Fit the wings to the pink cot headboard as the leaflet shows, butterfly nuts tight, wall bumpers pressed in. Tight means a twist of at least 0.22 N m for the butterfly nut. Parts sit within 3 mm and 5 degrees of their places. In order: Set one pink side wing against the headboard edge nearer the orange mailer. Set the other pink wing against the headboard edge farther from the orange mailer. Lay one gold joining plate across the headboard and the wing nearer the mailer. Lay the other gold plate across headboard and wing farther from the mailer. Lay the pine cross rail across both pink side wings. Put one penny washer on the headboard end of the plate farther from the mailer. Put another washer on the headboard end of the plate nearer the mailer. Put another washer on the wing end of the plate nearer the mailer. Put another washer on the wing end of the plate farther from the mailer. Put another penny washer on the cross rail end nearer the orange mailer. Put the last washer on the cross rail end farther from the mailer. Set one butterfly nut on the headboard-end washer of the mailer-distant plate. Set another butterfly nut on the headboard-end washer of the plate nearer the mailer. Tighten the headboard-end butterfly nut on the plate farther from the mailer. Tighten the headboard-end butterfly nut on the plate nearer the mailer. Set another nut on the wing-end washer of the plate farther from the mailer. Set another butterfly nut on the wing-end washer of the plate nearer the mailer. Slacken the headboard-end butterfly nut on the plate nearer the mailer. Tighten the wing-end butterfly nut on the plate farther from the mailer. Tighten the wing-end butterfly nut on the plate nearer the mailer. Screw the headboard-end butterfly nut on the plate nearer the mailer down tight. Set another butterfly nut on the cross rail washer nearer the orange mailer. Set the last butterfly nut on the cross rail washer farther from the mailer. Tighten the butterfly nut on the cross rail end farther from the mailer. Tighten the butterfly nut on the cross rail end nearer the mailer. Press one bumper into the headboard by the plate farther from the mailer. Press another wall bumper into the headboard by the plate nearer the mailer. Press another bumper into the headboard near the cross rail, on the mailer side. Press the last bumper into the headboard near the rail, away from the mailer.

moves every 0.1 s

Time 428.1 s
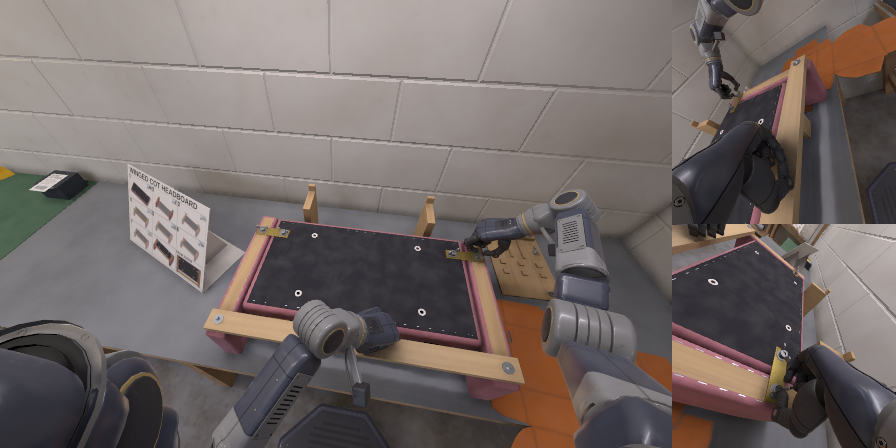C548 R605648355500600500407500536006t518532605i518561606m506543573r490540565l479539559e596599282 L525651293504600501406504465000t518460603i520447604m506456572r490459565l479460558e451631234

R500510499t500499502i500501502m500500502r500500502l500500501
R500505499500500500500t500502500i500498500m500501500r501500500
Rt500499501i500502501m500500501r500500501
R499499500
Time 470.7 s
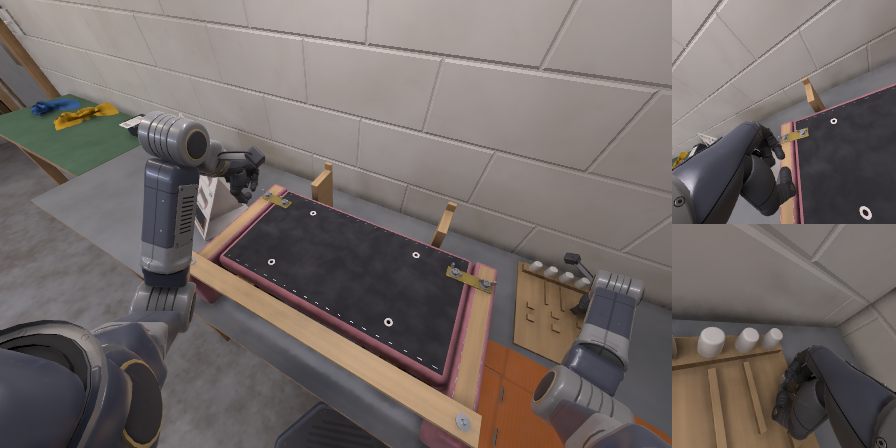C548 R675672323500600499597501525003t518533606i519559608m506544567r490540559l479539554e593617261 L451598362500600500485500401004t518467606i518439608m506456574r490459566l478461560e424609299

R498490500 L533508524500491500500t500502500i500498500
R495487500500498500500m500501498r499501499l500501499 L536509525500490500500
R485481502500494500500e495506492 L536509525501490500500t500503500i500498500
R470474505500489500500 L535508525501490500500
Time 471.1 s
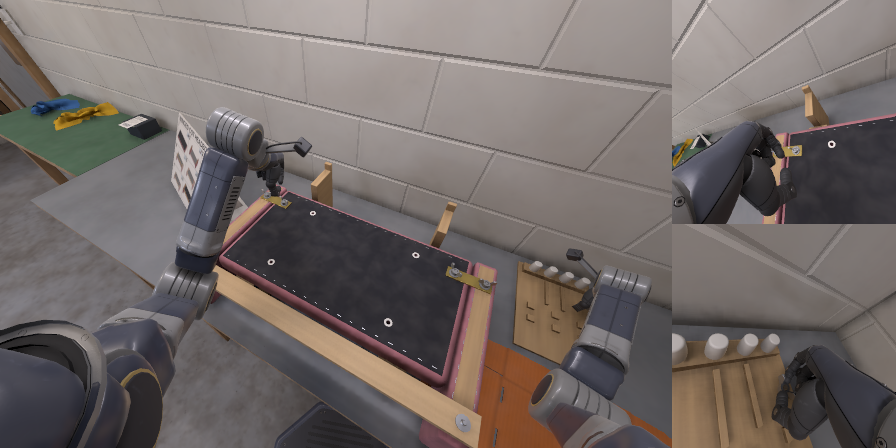C549 R671666323500600499596500529004t518533606i519559608m506544563r490541557l479540552e591619259 L468602374500600499500499400008t518469606i518437608m506456574r490459566l478461560e432606306

R460470507500485500500r500501499l500501499 L535508524501491500500t500503500i500498500
R457470507500483500500 L535508524501491500500i499498500
R457470508500483501500 L535509525501490500500t500502500i499497500
R457470508500483501500 L535509525501490500500
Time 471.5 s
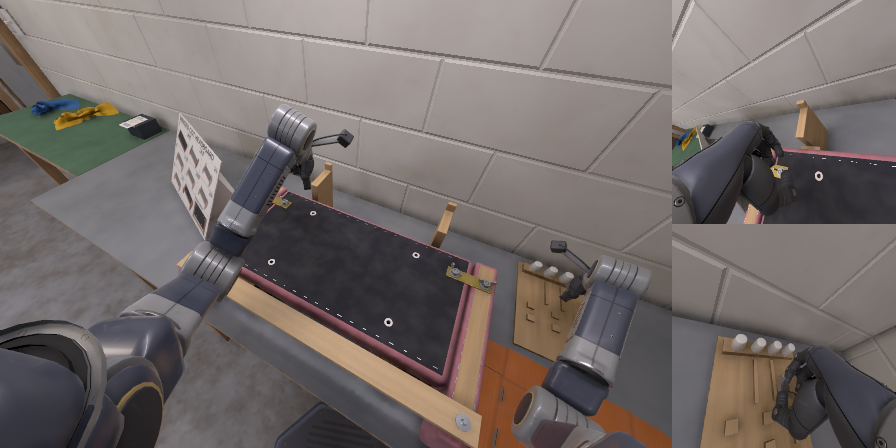C548 R656655326500600499588500548004t518533606i519559608m506545563r490542556l478541551e585624254 L482606384499600500513500401011t518472606i518435608m506456574r490459566l478461560e445600313

R458470508500483501500 L527506519501493499500
R458470508500484501500 L512502508501497499500
R457469508500484500500 Le499496502
R456469508500483500500
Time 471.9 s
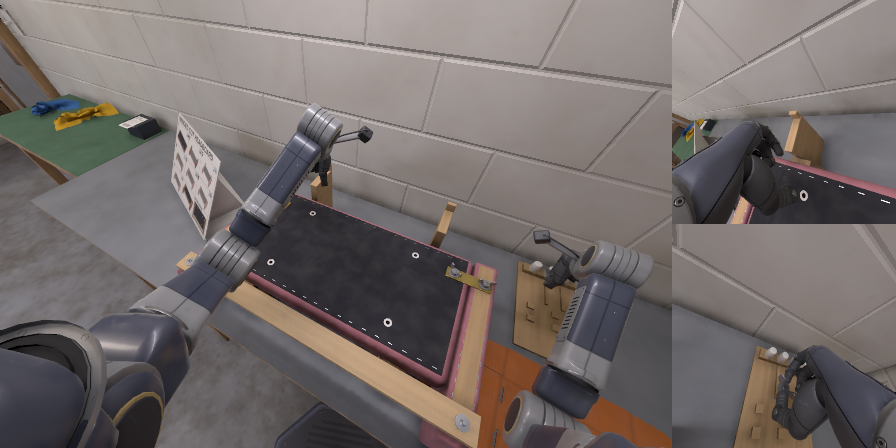C549 R635640331500600499571500571004t518533606i519559608m506545563r490542556l478541551e581626253 L491608391500600500521500402013t518472606i517433608m506456574r490459566l478461560e450597315

R457469508500483501500 L497499498500500500500
R458470508500483501500
R458470508500483501500e508494510
R458470508500484501500
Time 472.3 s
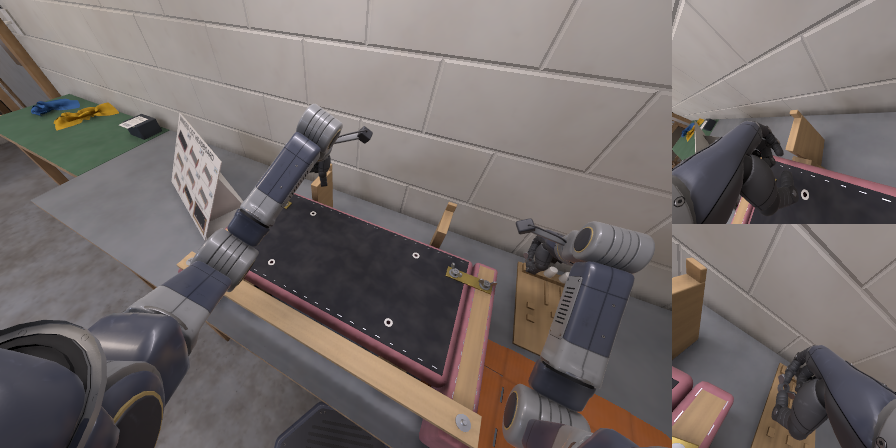C549 R619629334500600500553500585004t518533606i519559608m506545563r490542556l478541551e583625256 L491608391500600500521500402013t518472606i517433608m506456574r490459566l478461560e450597316

R459469508500484500500 L499499499
R458469508500484500500
R457470508500484501500
R458470508500483501500
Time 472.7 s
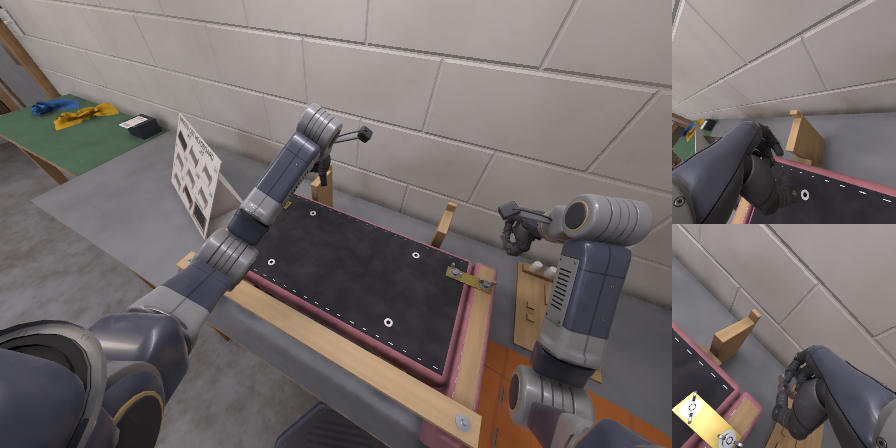C549 R598614339500600500527500596004t518533606i519559608m506545563r490542556l478541551e585620264 L491608391500600500521500402013t518472606i517433608m506456574r490459566l478461560e450596316

R468477506500487500500
R485489502
R497497499500499501500
hold
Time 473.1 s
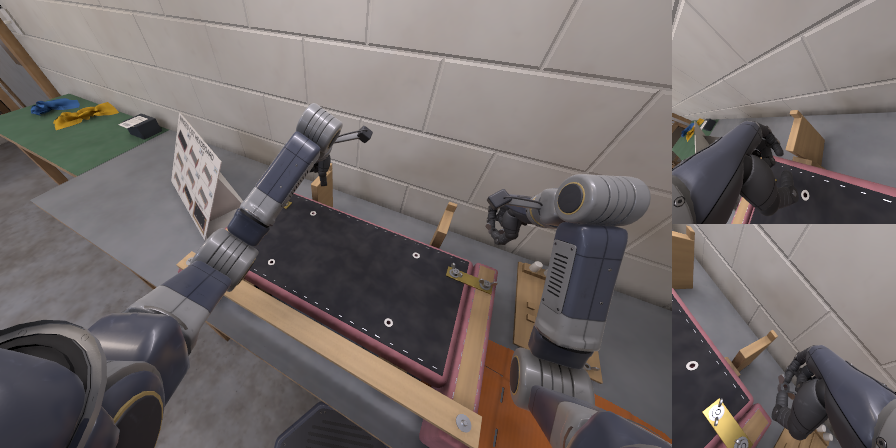C549 R590607340500600499516501599004t518533606i519559608m506545563r490542556l478541551e586617268 L491608391500600500521500402013t518472606i517433608m506456574r490459566l478461560e450596315

hold
hold
L499499499
R499494499e502494500 L499494499e501494500
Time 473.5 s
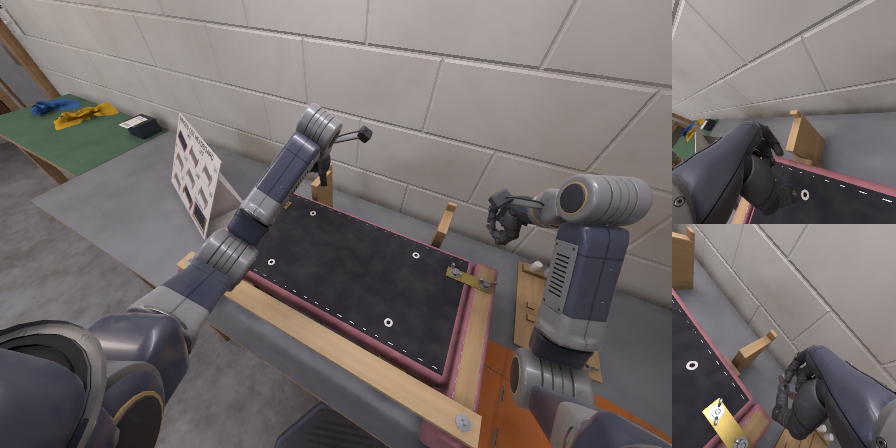C549 R590608340500600499516501599004t518533606i519559608m506545563r490542556l478541551e586617268 L491608391500600500521500402013t518472606i517433608m506456574r490459566l478461560e450597315

R499486499e502485500 L499486499e501486500
R500480499e501480500 L500480498e501480500
R500479498e500479500 L500479498e501479500
R499483498e499482500 L499483499e501482500
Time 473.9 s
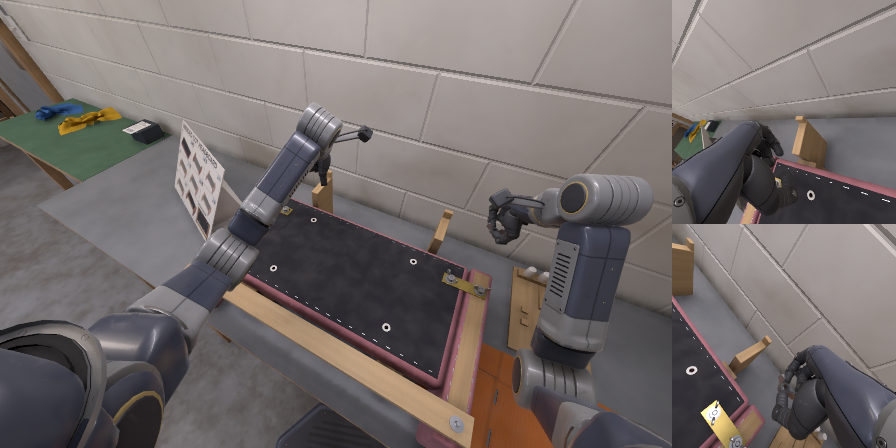C549 R590607340500600500516501599004t518533606i519559608m506545563r490542556l478541551e587618268 L491608391500600500521500402013t518472606i517433608m506456574r490459566l478461560e450597316

R499490499e499490500 L499490499e500489500
hold
hold
hold
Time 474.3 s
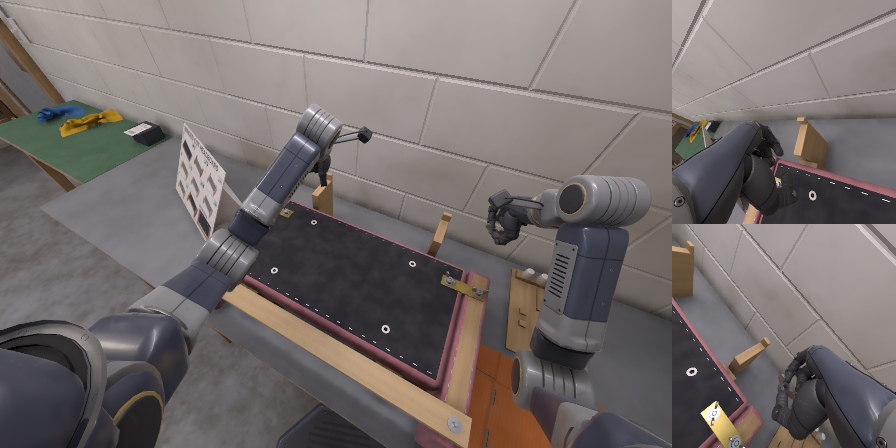C549 R590608340500600499516501599004t518533606i519559608m506545563r490542556l478541551e586617268 L491608391500600500521500402013t518472606i517433608m506456574r490459566l478461560e450597315

hold
hold
B500500498
B500500492
B500500483
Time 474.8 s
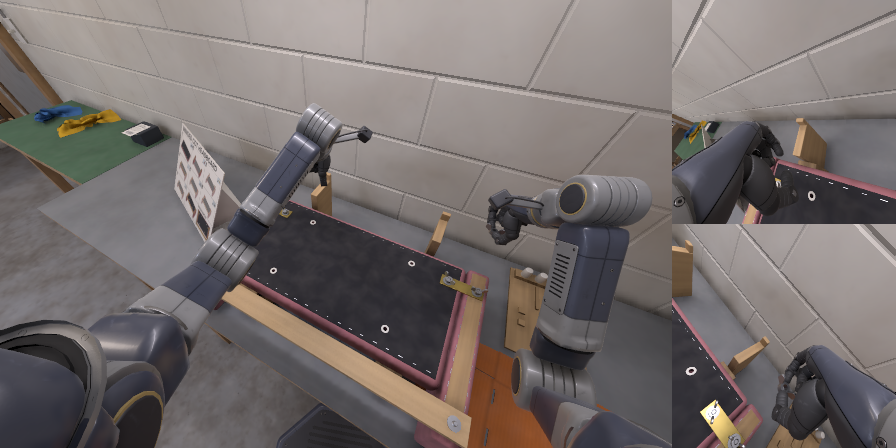C549 R590608340500600499516501599004t518533606i519559608m506545563r490542556l478541551e587617268 L491608391500600500521500402013t518472606i517433608m506456574r490459566l478461560e450597315

B500500474
B500500467
B499500459
B499499452
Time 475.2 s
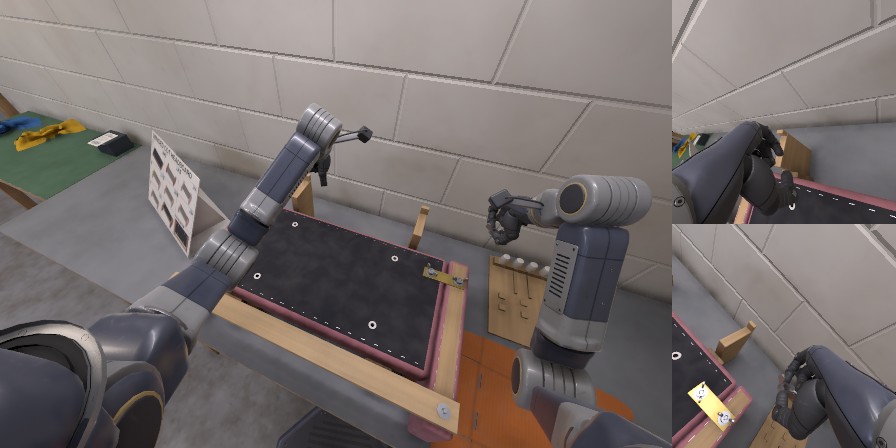C549 R590608340500600499516501599004t518533606i519559608m506545563r490542556l478541551e587617266 L491608391500600500521500402013t518472606i517433608m506456574r490459566l478461560e452597316

B500499446
B500500440
B499500435
B499500430
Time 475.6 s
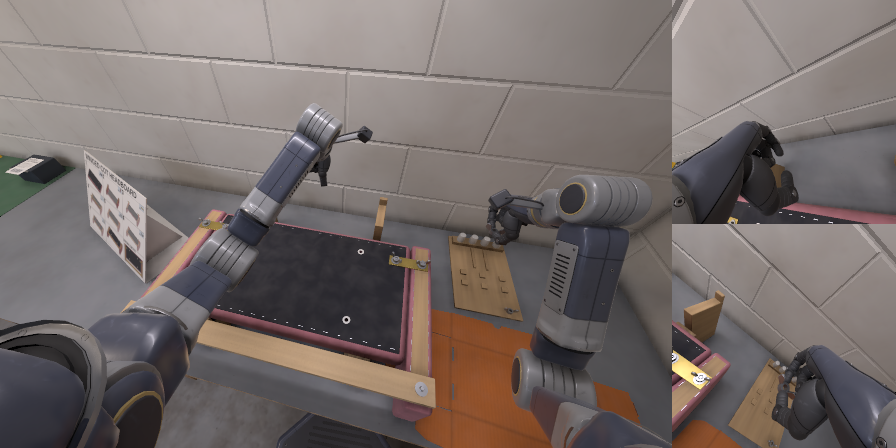C549 R590608340500600499516501599004t518533606i519559608m506545563r490542556l478541551e586617268 L491608391500600500521500402013t518472606i517433608m506456574r490459566l478461560e450596315

L499499498 B499500427
B499500424
B500499422
B500499420
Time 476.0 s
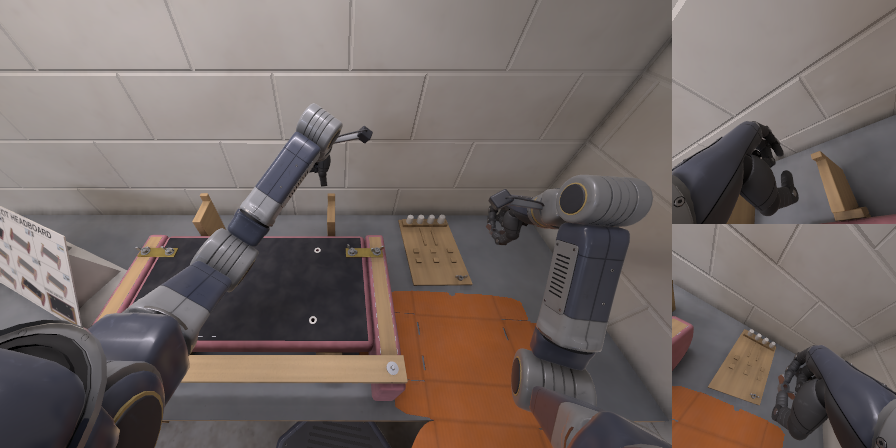C549 R590608340500600500516501599004t518533606i519559608m506545563r490542556l478541551e587617268 L491608391500600500521500402013t518472606i517433608m506456574r490459566l478461560e450597316

B499500420
B499500420
B499500422
B499500424
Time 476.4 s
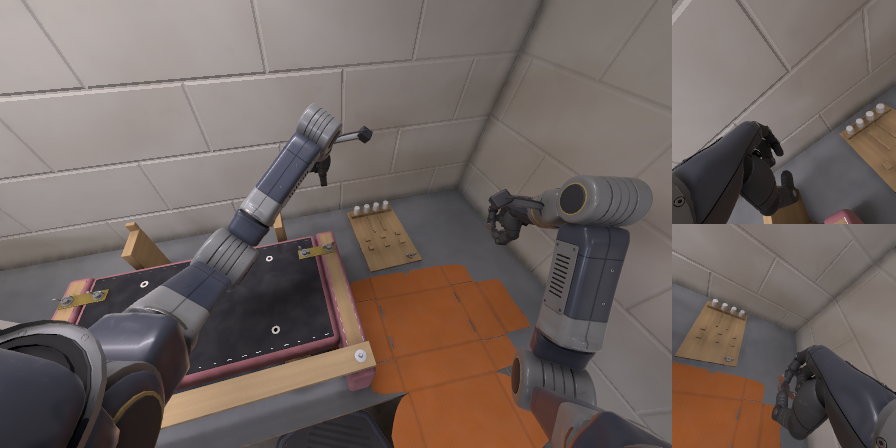C549 R590608340500600500516501599004t518533606i519559608m506545563r490542556l478541551e586617268 L491608391500600500521500402013t518472606i517433608m506456574r490459566l478461560e450597315

B500500428
B500500432
B500499436
B499499441
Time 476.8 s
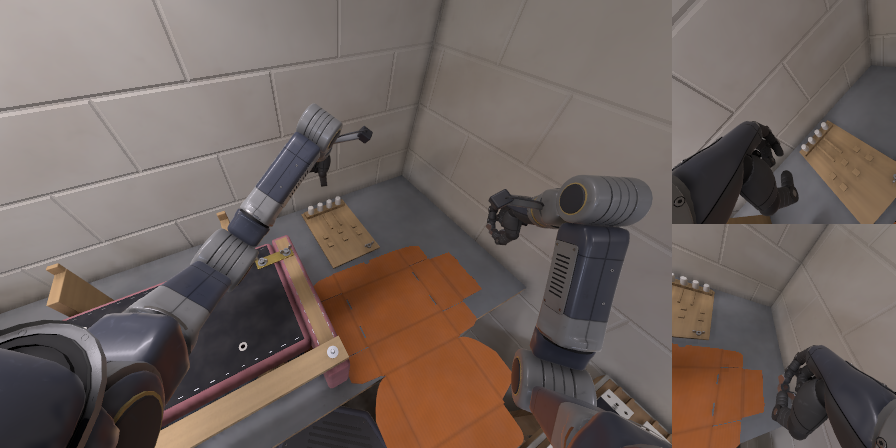C549 R590608340500600499516501599004t518533606i519559608m506545563r490542556l478541551e586617268 L491608391500600500521500402013t518472606i517433608m506456574r490459566l478461560e450597315

B499500448
B499500454
B500500461
B500500469
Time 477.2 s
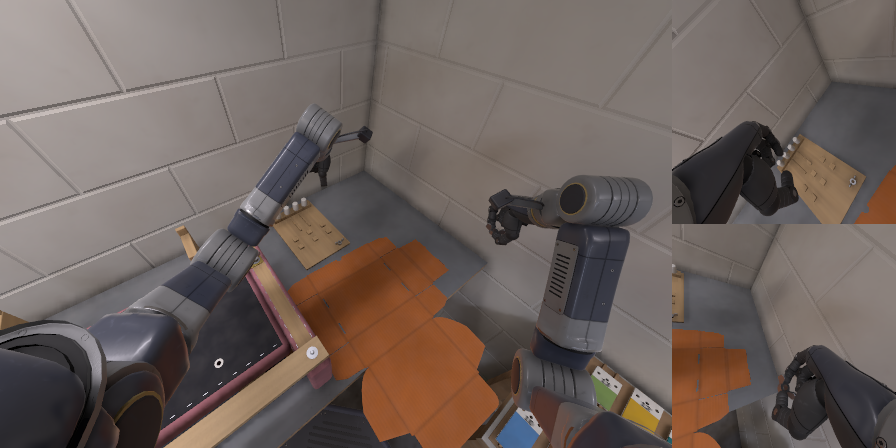C548 R590608340500600500516500599004t518533606i519559608m506545563r490542556l478541551e586617268 L491608391499600500521500402013t518472606i517433608m506456574r490459566l478461560e450597316

B500500477
B500500485
hold
hold
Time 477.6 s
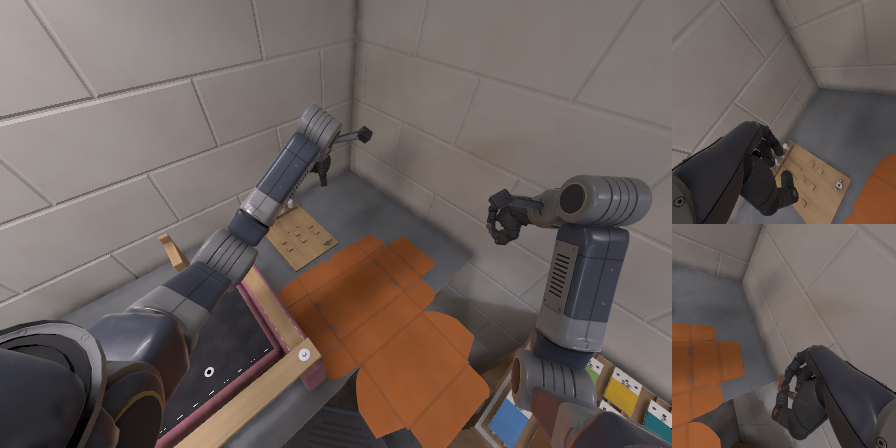C549 R590608340500600500516501599004t518533606i519559608m506545563r490542556l478541551e586617268 L491608391499600500521500402013t518472606i517433608m506456574r490459566l478461560e450597315

hold
hold
hold
hold
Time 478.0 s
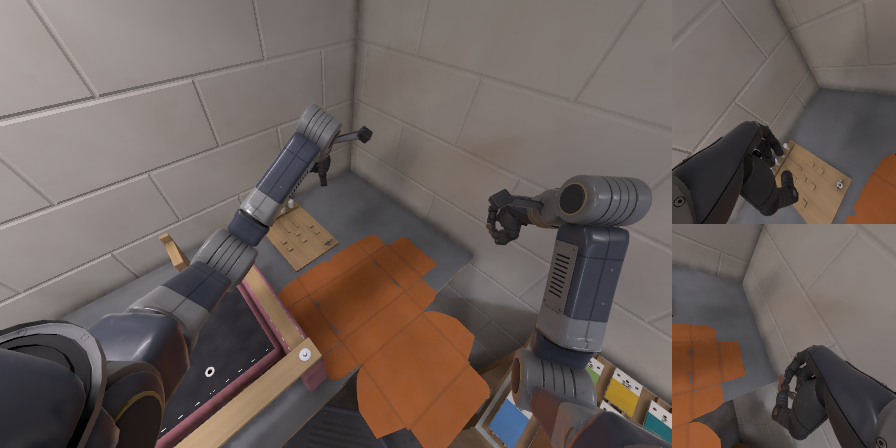C549 R590608340500600499516501599004t518533606i519559608m506545563r490542556l478541551e587617268 L491608391500600500521500402013t518472606i517433608m506456574r490459566l478461560e450597315

Rt500502499i500494497r500501500 L500521498
L501542498
L501550498500501500500
L501549498
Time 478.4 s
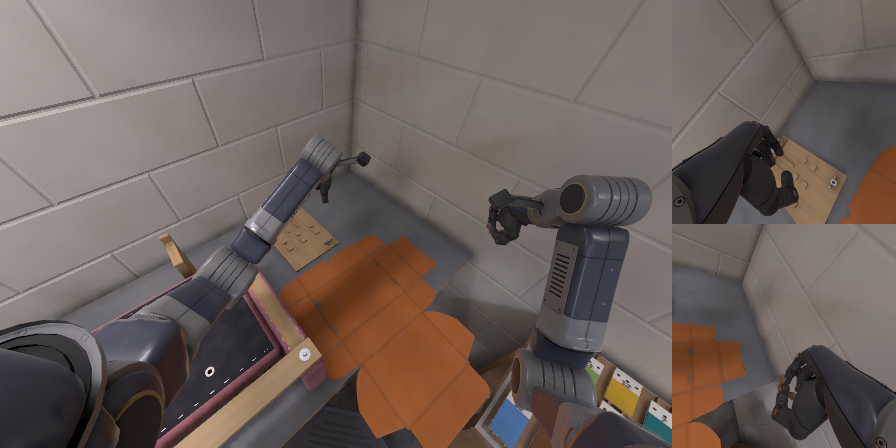C549 R590608340500600499516501599004t518533606i518559608m506545563r490543556l478541551e587617268 L492626391499600500520500402013t518472606i517433608m506456574r490459566l478461560e449604311

L501549498
L501549497
L501549497e498513488
L502549498500501500500
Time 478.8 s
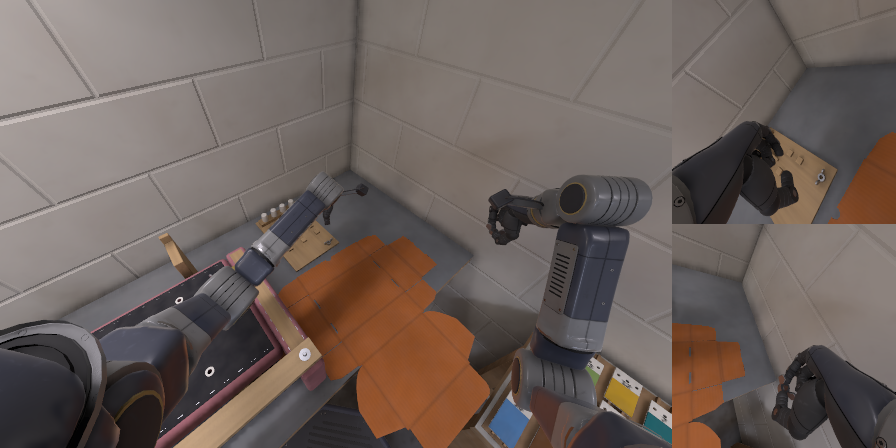C549 R590608340500600500516501599004t518533606i518559608m506545563r490543556l478541551e586617268 L493648390499600500520500402013t518472606i517433608m506456574r490459566l478461560e449611304

L501548498
L501548498
L501548498501501499500
L501545498
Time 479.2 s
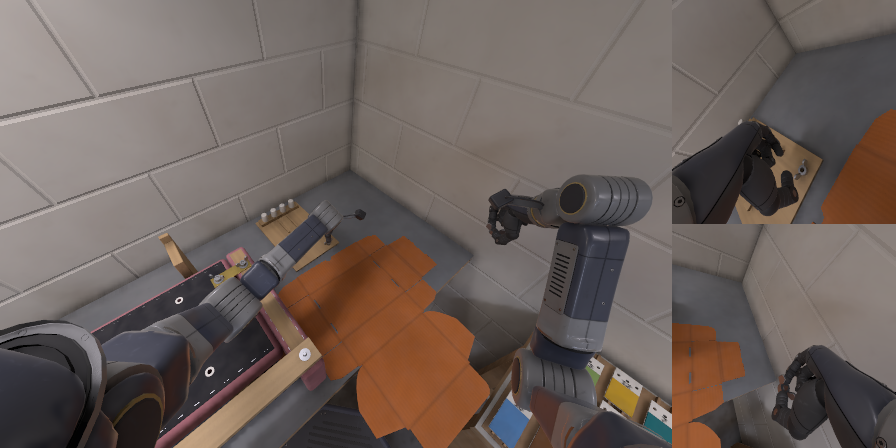C549 R590608340500600499516501599004t518533606i518559608m506545563r490543556l478541551e587617268 L493670390500600500519500402013t518472606i517433608m506456574r490459566l478461560e450615300

L501527498
hold
hold
hold
hold
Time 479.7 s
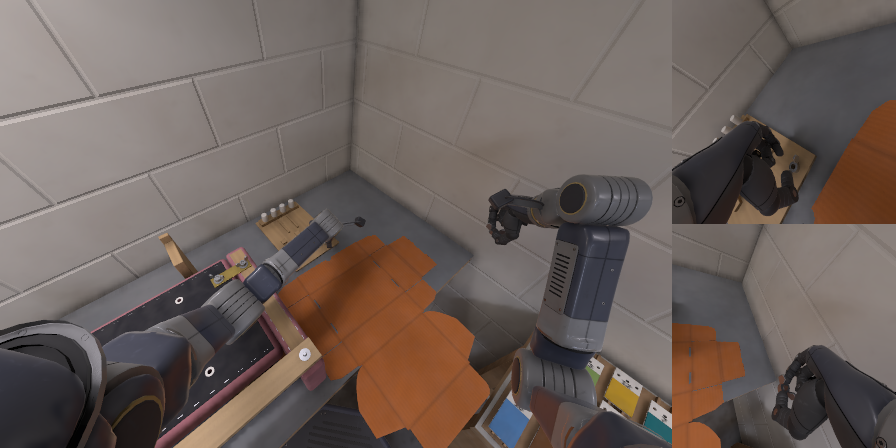C549 R590608340500600500516501599004t518533606i518559608m506545563r490543556l478541551e587617268 L494675389500600500519500402013t518472606i517433608m506456574r490459566l478461560e452616299

hold
L500508499
L500516499500501500500
L500515499
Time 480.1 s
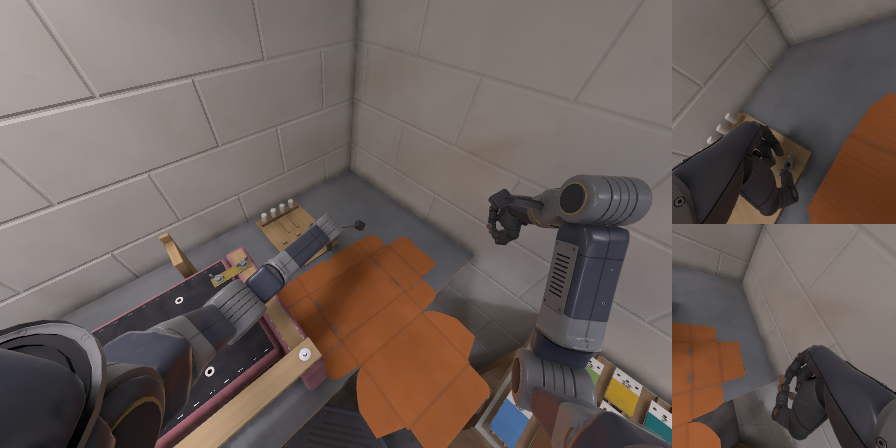C549 R590608340500600499516501599004t518533606i518559608m506545563r490543556l478541551e587617268 L494679389500600500518500402013t518472606i517433608m506456574r490459566l478461560e453616299

L500510500
L500506499
L500504499
hold
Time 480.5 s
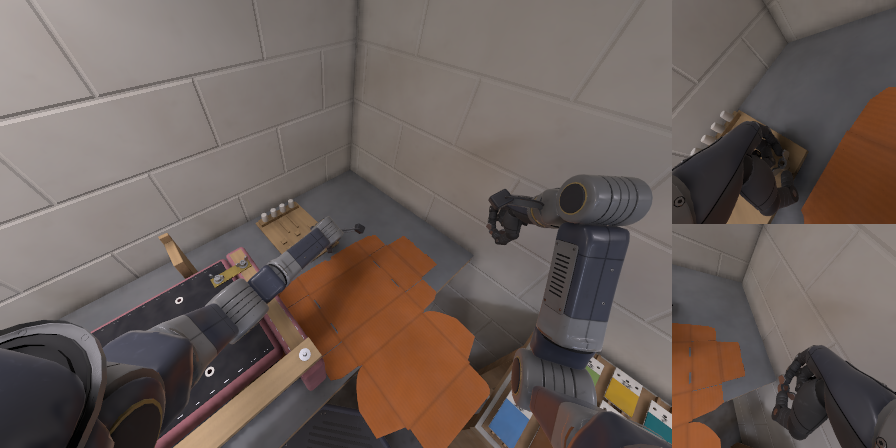C549 R590608340500600499516501599004t518533606i518559608m506545563r490543556l478541551e587617268 L494682390500600500518500402013t518472606i517433608m506456574r490459566l478461560e454615300

L499500499
Lt500496500i501504500
Li501505500
Lt500496500
Li500505500
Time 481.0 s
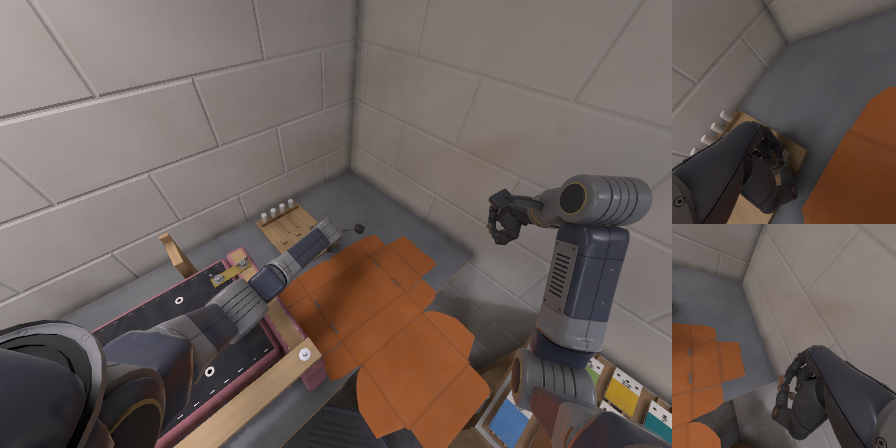C549 R590608340500600499516501599004t518533606i518559608m506545563r490543556l478541551e587617268 L494682390500600500518500402007t518469606i518437607m506456574r490459566l478461560e454615300

Lt500498500i500505500
hold
Lt500501500i500501500
Lt500499499i500502499m500500498r500500499l501499499
